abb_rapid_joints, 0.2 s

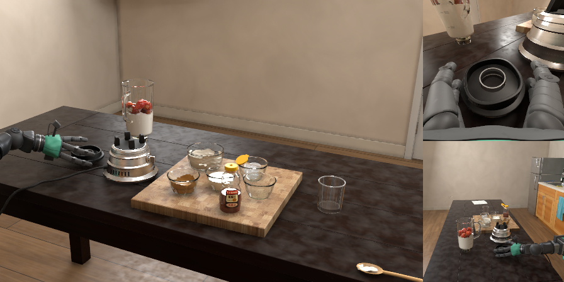R joints -98 9 22 -67 -52 165, 141 679 812, 64 70 -31, 74 -68 0, 126, tips 18 -74 147, 18 74 147, -18 74 147, -18 -74 147. Torso joints 558. Camera 1280 -672 1500, -41 84 -35, 90 44 1
MoveAbsJ [-97.5,9.1,22.3,-67.1,-52.4,165.5], vmax, fine, tool0;
g_MoveTo 126.1;
Set_thumb [18.4,-74.4,147.0];
Set_index [18.4,74.5,146.8];
Set_middle [-18.4,74.4,146.8];
Set_ring [-18.4,-73.9,146.8];
Set_torso [558.3];

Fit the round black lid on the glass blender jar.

g_MoveTo 123.1;
Set_thumb [18.4,-69.4,147.0];
Set_index [18.4,69.5,146.8];
Set_middle [-18.4,69.4,146.8];
Set_ring [-18.4,-68.9,146.8];
